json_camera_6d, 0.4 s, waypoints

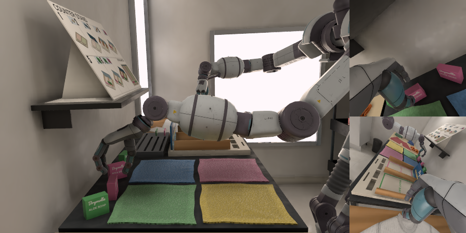R 177 -67 1742, 3 98 19, -40 18 -90, 25, tips 21 35 153, 30 81 155, 6 81 155. L -202 175 943, -12 98 15, 99 11 11, 47, tips 22 -25 153, 30 -92 155, 6 -92 154. Base. Camera 434, -4 -98 -18
{"right": {"position": [0.177, -0.067, 1.742], "rotation": [0.915, 0.045, -0.400, -0.401, 0.185, -0.897], "gripper": 0.025, "thumb": [0.021, 0.035, 0.153], "index": [0.030, 0.081, 0.155], "middle": [0.006, 0.081, 0.155]}, "left": {"position": [-0.202, 0.175, 0.943], "rotation": [-0.094, -0.164, 0.982, 0.988, 0.106, 0.112], "gripper": 0.047, "thumb": [0.022, -0.025, 0.153], "index": [0.030, -0.092, 0.155], "middle": [0.006, -0.092, 0.154]}, "base": [0.000, 0.000, 0.000]}

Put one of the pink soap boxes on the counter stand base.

{"right": {"position": [0.178, -0.067, 1.742], "rotation": [0.915, 0.045, -0.400, -0.401, 0.185, -0.897], "gripper": 0.025, "thumb": [0.021, 0.036, 0.153], "index": [0.030, 0.082, 0.155], "middle": [0.006, 0.081, 0.155]}, "left": {"position": [-0.209, 0.216, 0.950], "rotation": [-0.094, -0.164, 0.982, 0.988, 0.108, 0.113], "gripper": 0.046, "thumb": [0.022, -0.024, 0.153], "index": [0.030, -0.091, 0.154], "middle": [0.006, -0.091, 0.154]}, "base": [0.000, 0.000, 0.000]}
